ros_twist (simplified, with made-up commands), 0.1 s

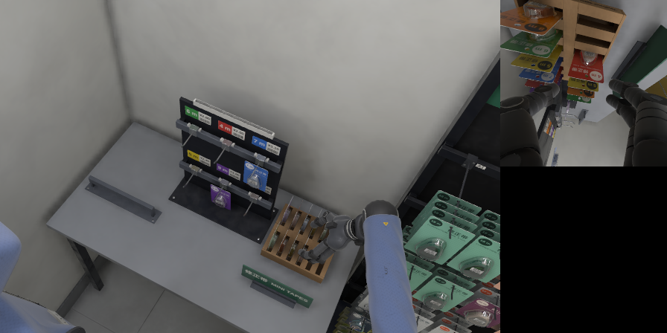R 761 -464 170, -2 53 -85, -99 -14 -7, 86, tips 0 -55 177, 15 54 178, -15 54 178. Base. Camera 31 -493 1533, 53 20 -82, 45 -89 8

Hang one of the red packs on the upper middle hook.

twist: {linear: {x: 0.000, y: 0.000, z: -0.079}, angular: {x: 0.00, y: 0.00, z: 0.00}}
gripper: {position: 0.086}
thumb: {thumb_x: 0.000, thumb_y: 0.000, thumb_z: 0.000}
index: {index_x: 0.000, index_y: 0.000, index_z: 0.000}
middle: {middle_x: 0.000, middle_y: 0.000, middle_z: 0.000}
cmd_vel: {linear: {x: 0.000, y: 0.000}, angular: {z: 0.00}}
